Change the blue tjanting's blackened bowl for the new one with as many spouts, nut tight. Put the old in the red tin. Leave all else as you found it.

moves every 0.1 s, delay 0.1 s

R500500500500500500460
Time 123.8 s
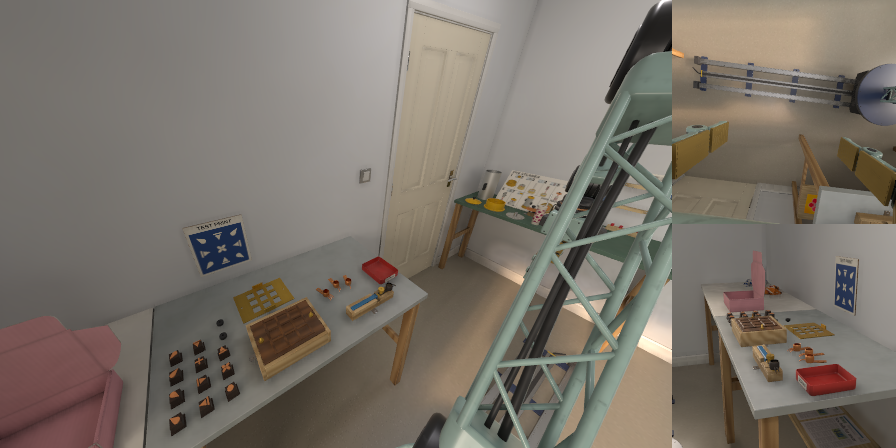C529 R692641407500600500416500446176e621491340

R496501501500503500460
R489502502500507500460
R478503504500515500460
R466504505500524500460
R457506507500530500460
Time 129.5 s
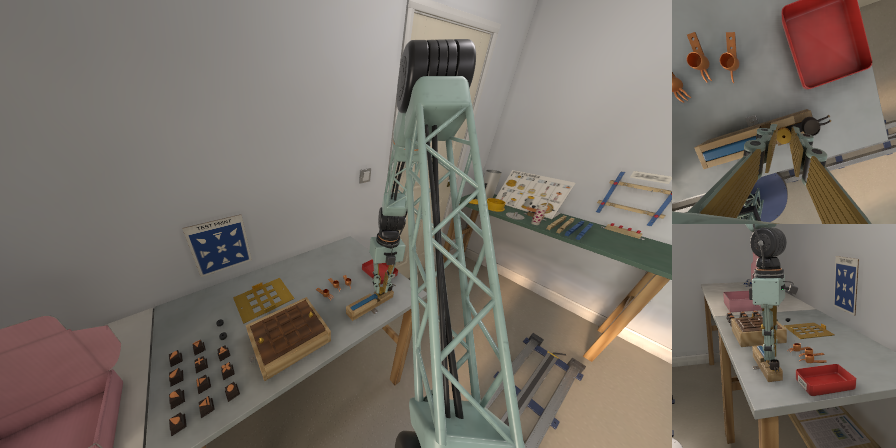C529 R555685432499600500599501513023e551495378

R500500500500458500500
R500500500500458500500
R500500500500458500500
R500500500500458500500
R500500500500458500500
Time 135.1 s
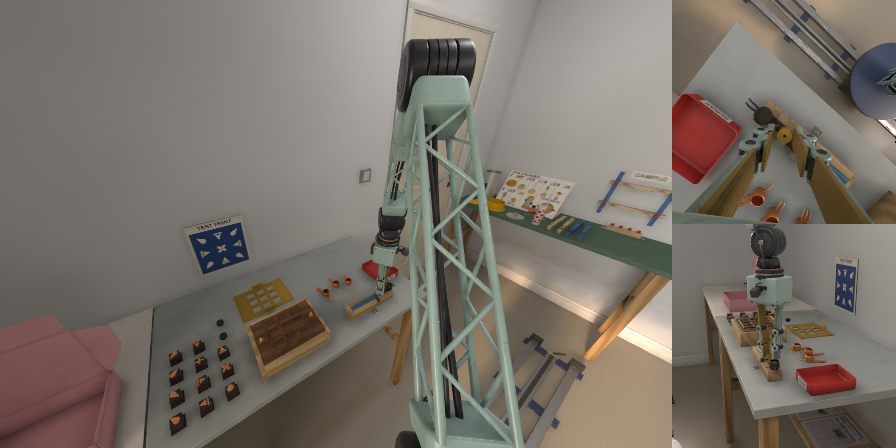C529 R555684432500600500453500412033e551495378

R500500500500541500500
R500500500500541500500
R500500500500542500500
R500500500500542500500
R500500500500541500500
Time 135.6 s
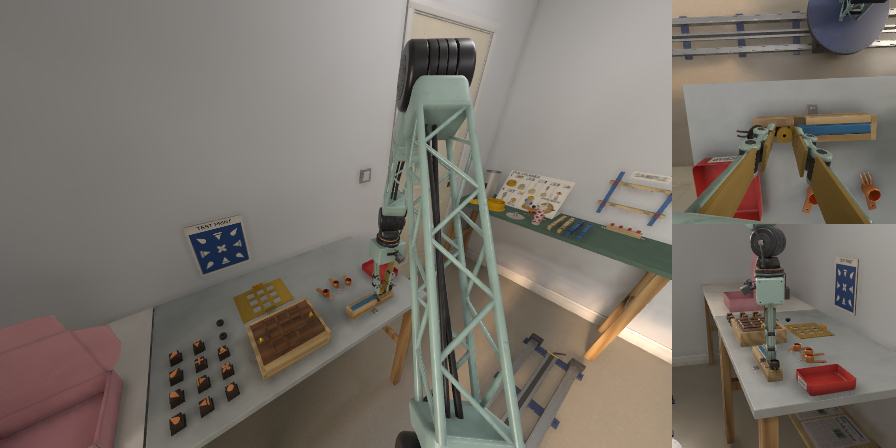C529 R555684432500600500405500468033e551495378

R500500500500541500500
R500500500500541500500
R500500500500542500500
R500500500500542500500
R500500500500541500500
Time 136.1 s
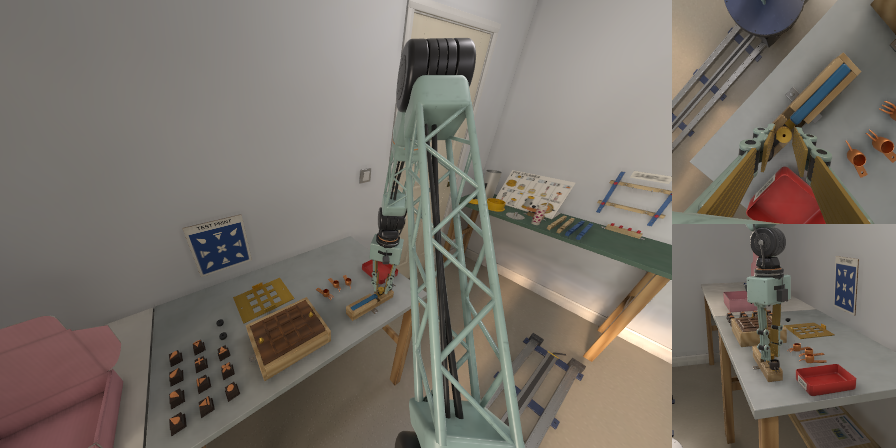C529 R555684432500600500410500543033e551495378

R500500500500541500500
R500500500500541500500
R500500500500542500500
R500500500500542501500
R500500500500541501500
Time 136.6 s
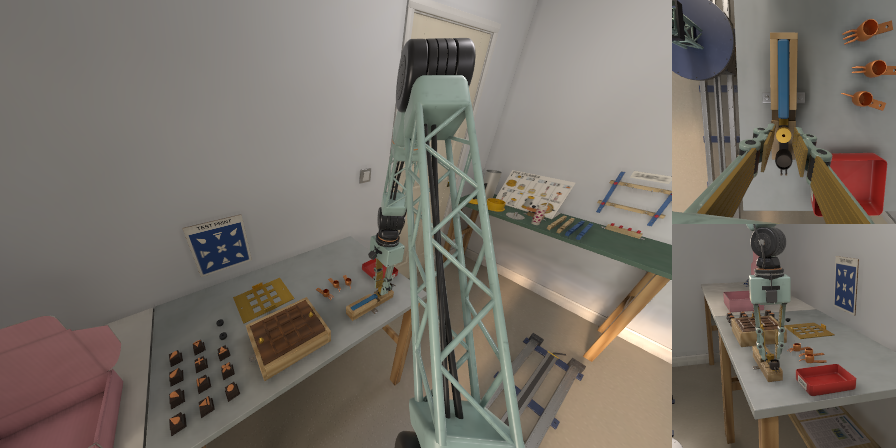C529 R555684432500600500464500593033e550495378

R500500500500541500500
R500500500500542500500
R500500500500542500500
R500500500500541500500
R499500500500541500500
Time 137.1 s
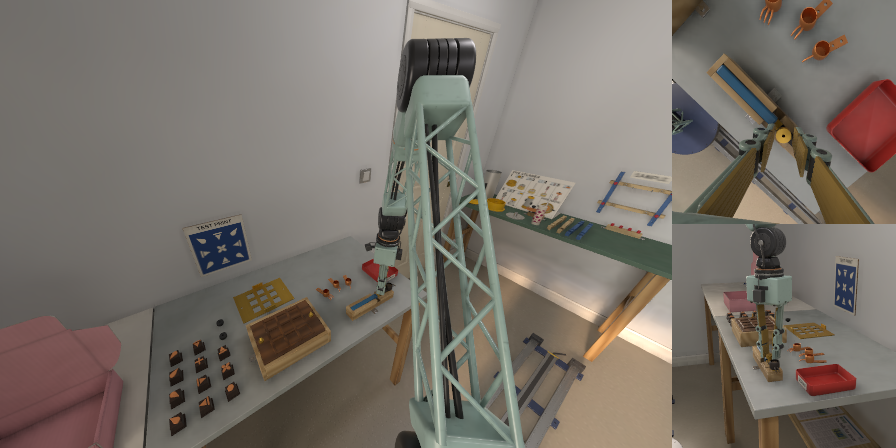C529 R555684432500600500539500592033e551495378

R500500500500541500500
R500500500500541500488
R500500500500531500500
R500500500500515500500
hold
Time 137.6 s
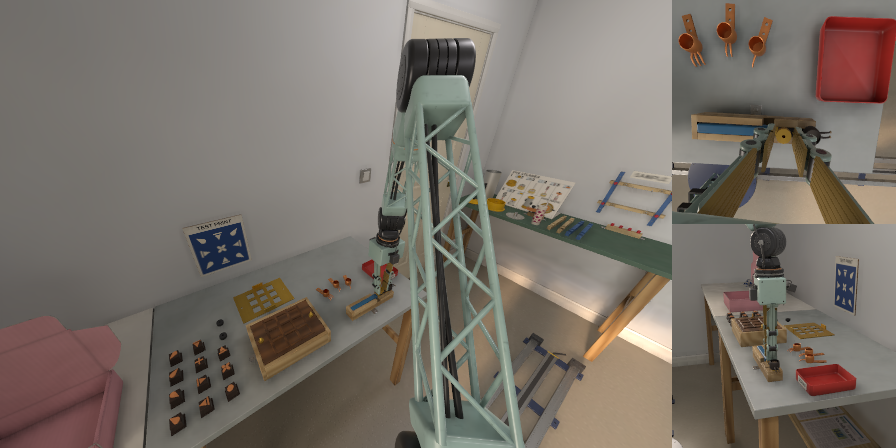C529 R555684432500600500589500545027e551495378

hold
hold
hold
R500500500500483500500
R500500499500466500500
R500500499500458500500
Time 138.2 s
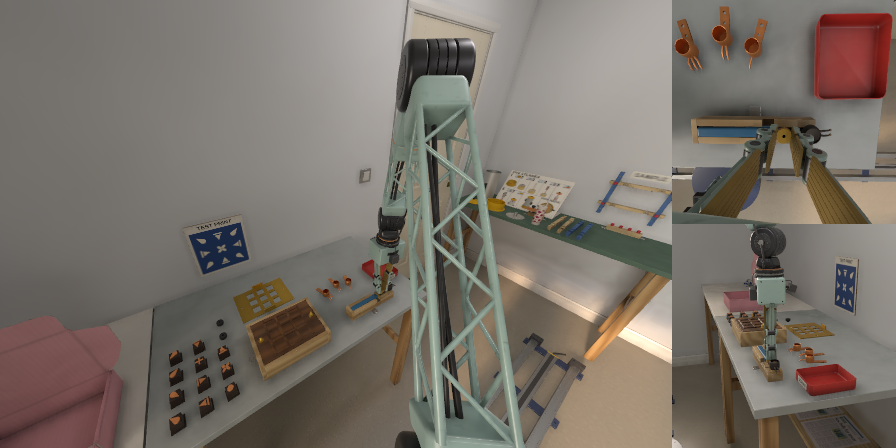C529 R555684432500600500587500550023e551495378

R500500500500458500500
R500500500500458500500
R500500500500458500500
R500500500500459500500
R500500500500459500500
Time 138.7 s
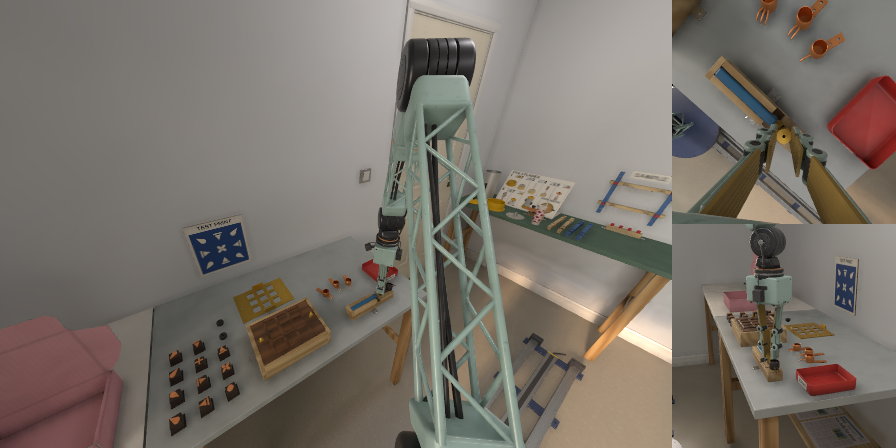C529 R555684432500600500528500596023e551495377

R500500500500458500500
R500500500500458500500
R500500500500458500500
R500500500500459500500
R501500500500459500500
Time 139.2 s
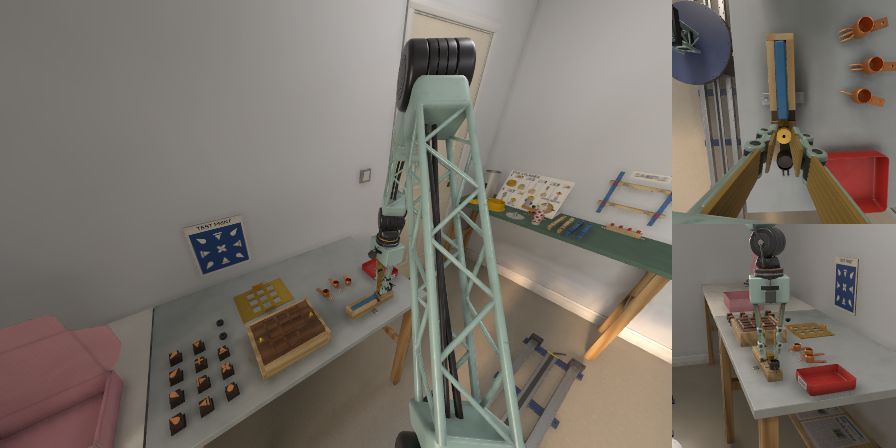C529 R555684432500600500454500589023e551495377

R501500500500459500500
R500500500500458500500
R500500500500458500500
R500500500500458500500
R500500500500459500500
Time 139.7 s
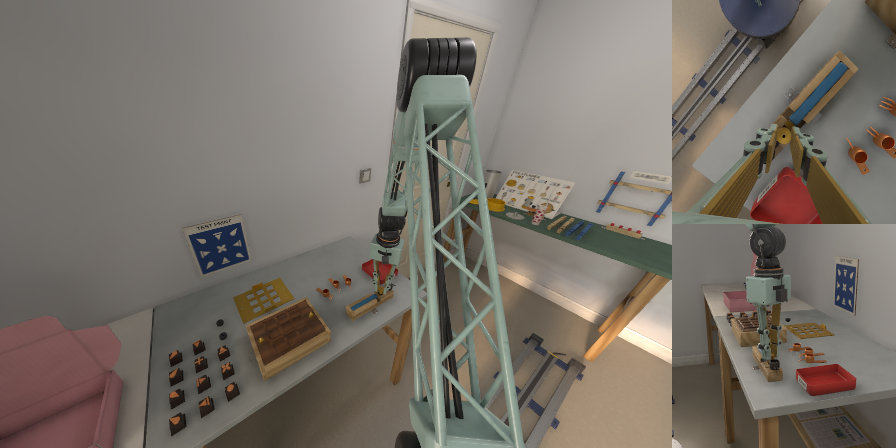C529 R555684432500600500405500532023e551495377

R500500500500459500500
R500500500500458500500
R500500500500458500500
R500500500500459500500
R500500500500459500500
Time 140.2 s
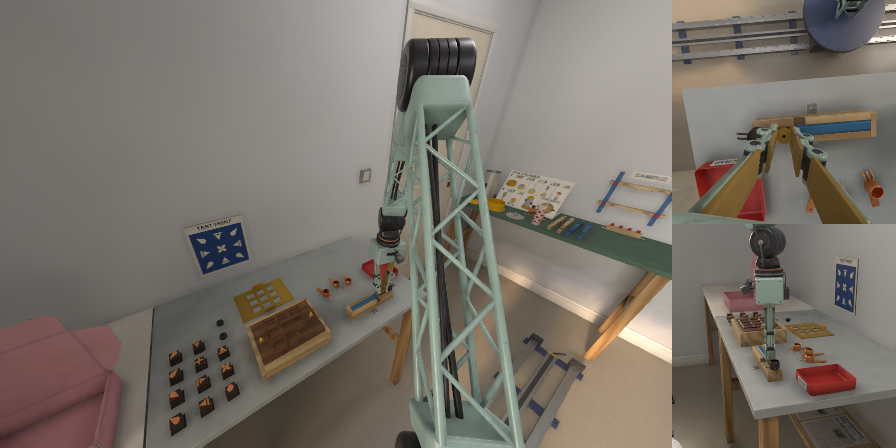C529 R555684432500600500409500458023e551495377

R500500500500458500500
R499500500500458500500
R499500500500458500500
R500500500500459500500
R500500500500459500500
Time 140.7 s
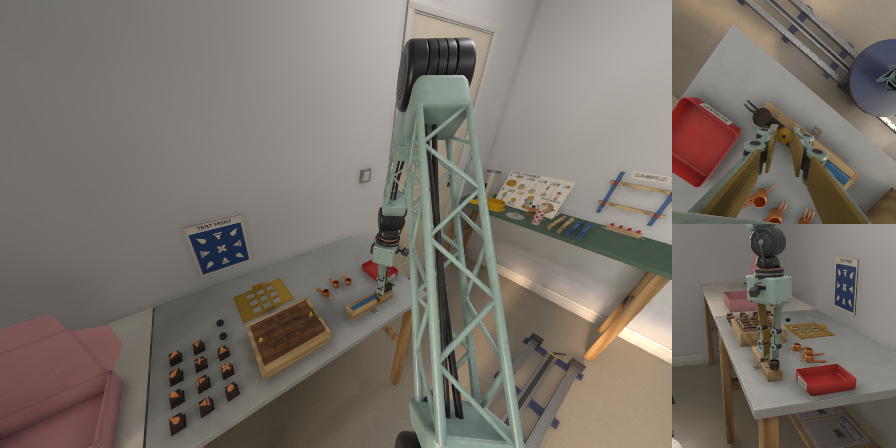C529 R555684432500600500464500407023e551495377

R500500500500458500500
R500500500500458500500
R500501500500459500500
R500501500500459500500
R500501500500458500500
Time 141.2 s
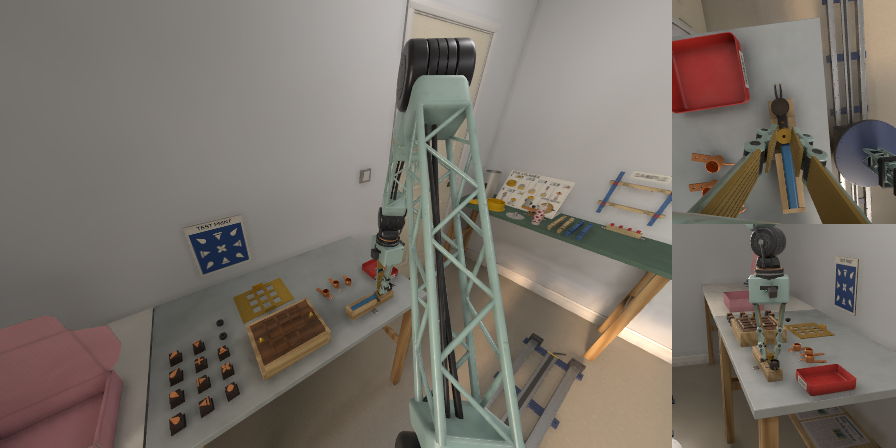C529 R555684432500600500538500408023e551495378

R500501500500458500500
R500501499500458500500
R500501499500459500509
R500501499500469500500
R500501500500485500500
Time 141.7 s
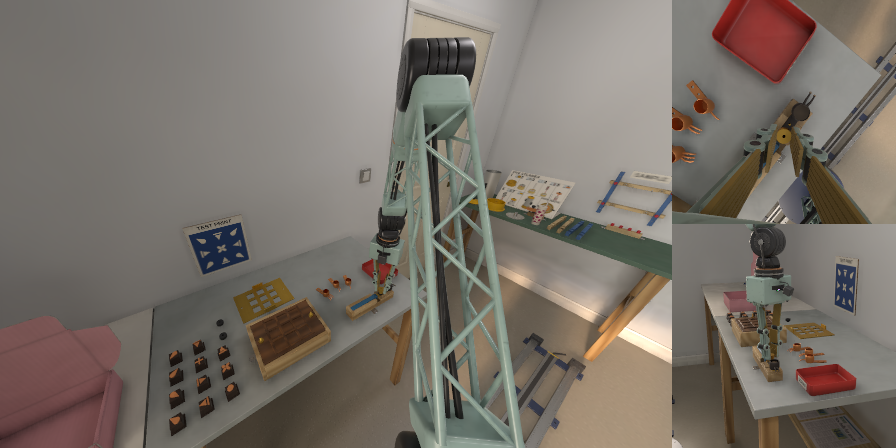C529 R555684432500600500592500460023e551495377

hold
hold
hold
hold
R500500500500517500500
R500499500500534500500
